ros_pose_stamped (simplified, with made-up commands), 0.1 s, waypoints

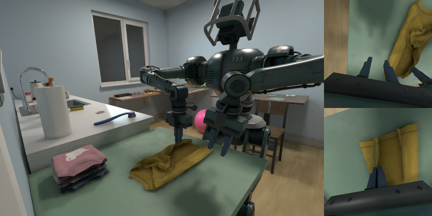R 417 -52 888, -1 -4 -100, -1 100 -4, 3. L 464 151 936, 0 -21 -98, 1 -98 21, 34. Base. Camera 897 369 1182, -66 -71 -23, -72 69 -5
right_pose: {position: {x: 0.4172, y: -0.0521, z: 0.8882}, orientation: {x: 0.005, y: -1.000, z: 0.021, w: 0.003}}
right_gripper: {position: 0.0026}
left_pose: {position: {x: 0.4638, y: 0.1513, z: 0.9365}, orientation: {x: 0.994, y: 0.006, z: -0.002, w: 0.105}}
left_gripper: {position: 0.0339}
base: {forward: 0.0000, left: 0.0000, turn_left: 0.000}

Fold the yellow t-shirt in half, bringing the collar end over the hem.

right_pose: {position: {x: 0.4162, y: -0.0456, z: 0.8852}, orientation: {x: 0.005, y: -1.000, z: 0.025, w: 0.003}}
right_gripper: {position: 0.0057}
left_pose: {position: {x: 0.4634, y: 0.1512, z: 0.9363}, orientation: {x: 0.994, y: 0.006, z: -0.002, w: 0.105}}
base: {forward: 0.0001, left: -0.0001, turn_left: 0.000}
